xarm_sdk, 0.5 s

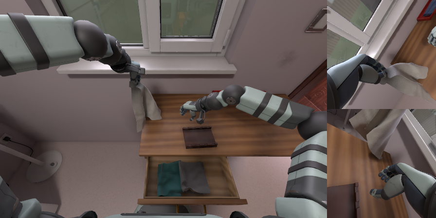R 523 -122 891, -1 1 -100, 70 71 0, 40, tips 12 13 104, 17 65 105, 3 66 105, -10 66 102. L 538 110 1098, 0 0 -100, -98 20 0, 0, tips 13 -39 102, 16 -50 105, 3 -48 104, -11 -45 102. Base. Head 0 50. Camera 132 0 1420, 64 0 -77, 0 -100 0
right.set_servo_cartesian([522.7, -122.4, 890.9, -179.8, -0.6, 135.3])
right.set_gripper_position(418)
right.move_thumb(12.4, 13.2, 104.3)
right.move_index(17.5, 65.4, 105.1)
right.move_middle(3.0, 65.5, 105.3)
right.move_ring(-10.4, 66.2, 101.9)
left.set_servo_cartesian([538.5, 110.1, 1097.7, 180.0, 0.0, -101.5])
left.set_gripper_position(0)
left.move_thumb(13.1, -39.4, 101.5)
left.move_index(16.3, -50.3, 104.8)
left.move_middle(2.8, -47.5, 104.2)
left.move_ring(-10.7, -44.7, 102.3)
base.move(0.0, 0.0, 0.0)
head.move(0.1, 50.0)

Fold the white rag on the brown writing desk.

right.set_servo_cartesian([522.7, -122.7, 890.9, -179.9, -0.7, 135.4])
right.set_gripper_position(420)
right.move_thumb(12.6, 13.2, 104.3)
right.move_index(17.5, 65.4, 105.0)
right.move_middle(3.0, 65.4, 105.2)
right.move_ring(-10.4, 65.8, 101.9)
left.set_servo_cartesian([548.6, 105.1, 1142.7, 180.5, -0.3, -104.4])
left.move_thumb(16.2, -57.0, 92.2)
left.move_index(16.5, -35.1, 98.7)
left.move_middle(3.5, -42.5, 101.7)
base.move(0.0, -0.1, 0.0)
head.move(0.3, 50.1)
